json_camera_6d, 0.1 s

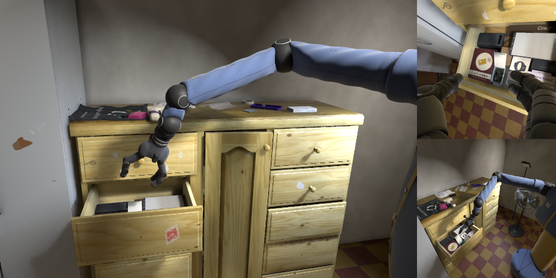R -263 143 1125, -49 74 46, 84 27 47, 99, tips 0 -61 177, 15 60 178, -15 60 178. Camera 1479, 2 -96 -29
{"arm": {"position": [-0.263, 0.143, 1.125], "rotation": [-0.224, -0.613, 0.758, 0.842, 0.271, 0.467], "gripper": 0.099, "thumb": [0.000, -0.061, 0.177], "index": [0.015, 0.060, 0.178], "middle": [-0.015, 0.060, 0.178]}}

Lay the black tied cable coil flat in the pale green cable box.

{"done": true}
